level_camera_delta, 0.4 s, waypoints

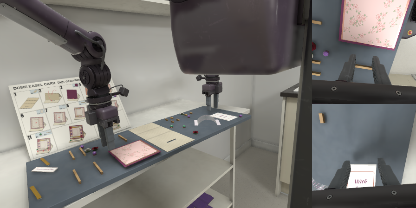R 268 268 929, -1 100 1, 76 0 65, 50. L -167 241 524, 2 100 2, 66 0 -75, 30. Base. Camera 1221, -2 24 97, 100 8 0

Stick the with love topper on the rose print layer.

R566491389499504499500 L500500500500500500500 B500500500
